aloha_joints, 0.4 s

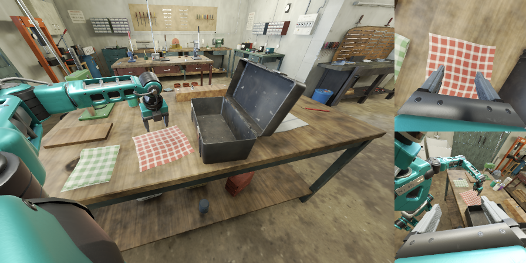R joints 98 36 -48 84 -39 91 -62, 381 -77 485, -29 83 -47, 78 49 39, 94. L joints 81 77 -83 106 -110 88 88, 437 444 103, 15 26 -95, 85 -52 0, 72. Torso joints 203. Camera 114 44 440, 68 40 -61, 51 -86 0
[1.413, 1.338, -1.450, 1.850, -1.919, 1.541, 1.540, 0.77, 1.707, 0.637, -0.840, 1.466, -0.680, 1.592, -1.082, 1.00, 0.203]

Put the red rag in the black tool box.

[1.289, 1.304, -1.501, 1.699, -2.008, 1.341, 1.496, 0.77, 1.707, 0.637, -0.840, 1.465, -0.680, 1.592, -1.082, 1.00, 0.203]
